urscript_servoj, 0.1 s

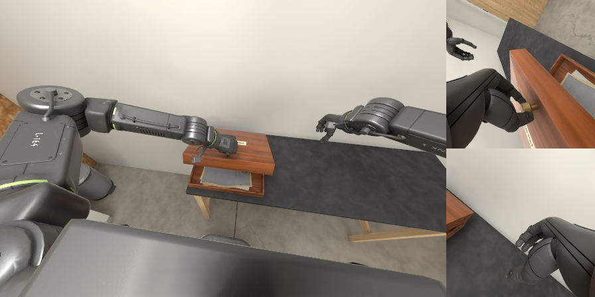R joints 109 68 -121 114 -121 52 -121, 527 -300 1154, -1 0 -100, 100 0 -1, 35, tips 12 16 105, 18 63 105, 3 64 105, -11 64 102, -23 65 92. L joints 88 42 -112 119 56 -31 -5, 449 33 1082, 38 0 -93, 1 100 0, 7, tips 14 -25 104, 13 -52 106, 5 -37 53, -8 -35 48, -18 -34 43. Torso joints 916. Base. Head 8 55. Camera 123 8 1575, 57 8 -82, 14 -99 0
servoj([1.9009, 1.1826, -2.1116, 1.9866, -2.1155, 0.9014, -2.1056]) # right
rq_move(143) # right
set_thumb([0.012, 0.016, 0.105]) # right
set_index([0.018, 0.063, 0.105]) # right
set_middle([0.003, 0.064, 0.105]) # right
set_ring([-0.011, 0.064, 0.102]) # right
set_little([-0.023, 0.065, 0.092]) # right
servoj([1.5295, 0.7290, -1.9517, 2.0684, 0.9836, -0.5360, -0.0845]) # left
rq_move(233) # left
set_thumb([0.014, -0.025, 0.104]) # left
set_index([0.013, -0.052, 0.106]) # left
set_middle([0.005, -0.037, 0.053]) # left
set_ring([-0.008, -0.035, 0.048]) # left
set_little([-0.018, -0.034, 0.043]) # left
set_torso([0.916])
set_base([0.000, 0.000, 0.0000])
set_head([0.1407, 0.9612])

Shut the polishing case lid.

servoj([1.8754, 1.2403, -2.1307, 2.0174, -2.1666, 0.8763, -2.1061]) # right
rq_move(142) # right
set_index([0.018, 0.064, 0.105]) # right
set_little([-0.023, 0.066, 0.092]) # right
servoj([1.4341, 0.7417, -1.9382, 2.0888, 0.8427, -0.5522, -0.0195]) # left
rq_move(255) # left
set_thumb([0.016, -0.054, 0.090]) # left
set_index([0.020, -0.019, 0.088]) # left
set_ring([-0.008, -0.035, 0.047]) # left
